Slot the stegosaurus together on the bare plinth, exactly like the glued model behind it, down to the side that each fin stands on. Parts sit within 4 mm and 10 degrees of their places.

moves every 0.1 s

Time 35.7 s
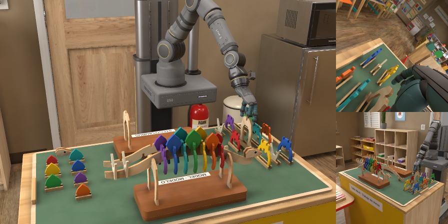C523 R572633549500600500532500405046t513499605i513578605m505536562e530539628

R500516499t500504500i500495500
Rt500503500i500495500
R499503500t500503500i500495500
Rt500502500i500497500
Rt500506501i500493501m500500498
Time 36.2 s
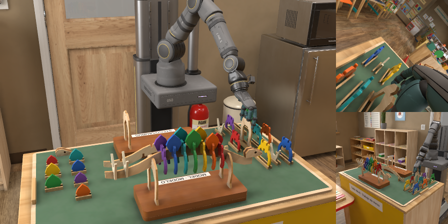C523 R572636549501600500532500405042t513501605i513575605m505536562e532541627

Rm500500497
R499498500t500507500i500492500
R499494500i501492500m500500497
R499489500
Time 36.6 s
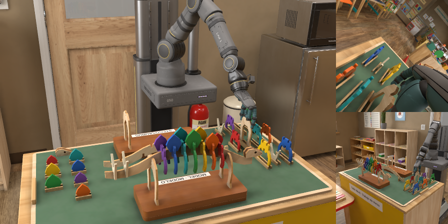C523 R572636549501600500532500405041t513501605i512574605m505536559e531540627

R500484499m500500497
R497477499
R492468500500500498500
R482458501501500496500m500501498
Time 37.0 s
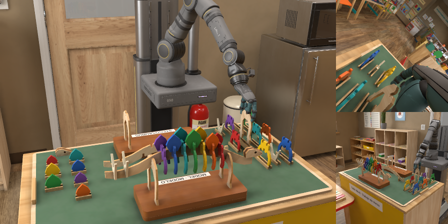C523 R571628549502600500532500405041t513501604i513574605m506536556e528538629

R470452502502500493500
R457453503504500490500
R447459503504500488500
R439470504505499487500
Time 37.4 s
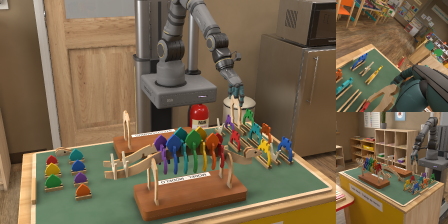C523 R558614550512599504531500405042t513501604i513574605m505537554e513532634

R434481504505499486500
R431492504505499486500
R430502504504500485500
R431511504504500486500
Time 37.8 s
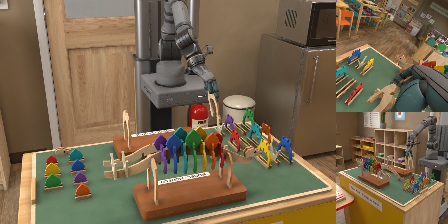C523 R540611551525596510532501405042t513501604i513574605m505537554e505529639

R433520503503500486500
R437527503503500488500
R442533503502500491500
R452533503502500494500
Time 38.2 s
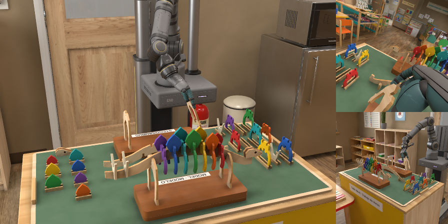C523 R518620553539591513532500405042t513501604i513574605m506537554e500531633

R465531502
R478523501
R489514501
hold
